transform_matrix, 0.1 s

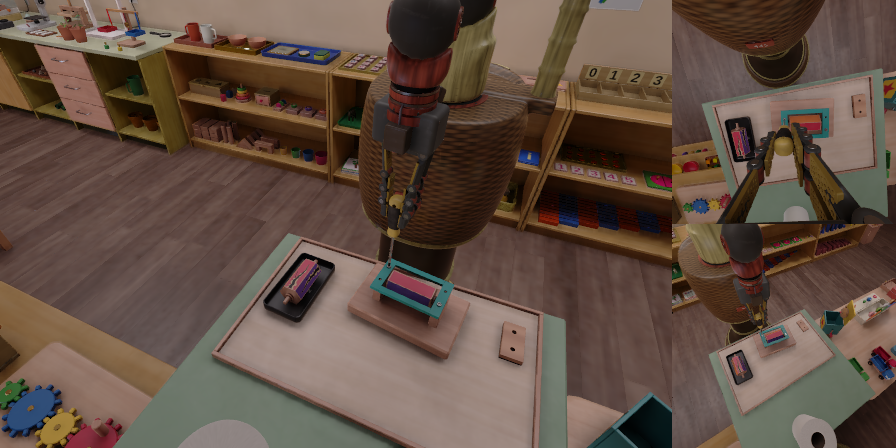R 380 32 932, -1 -1 -100, 8 100 -1, 24. Camera 853 170 1312, -67 -36 -65, -47 88 0
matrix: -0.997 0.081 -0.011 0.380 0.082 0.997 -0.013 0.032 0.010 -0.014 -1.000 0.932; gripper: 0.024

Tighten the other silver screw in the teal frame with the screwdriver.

matrix: -0.822 0.569 -0.009 0.379 0.569 0.822 -0.004 0.033 0.005 -0.008 -1.000 0.929; gripper: 0.015
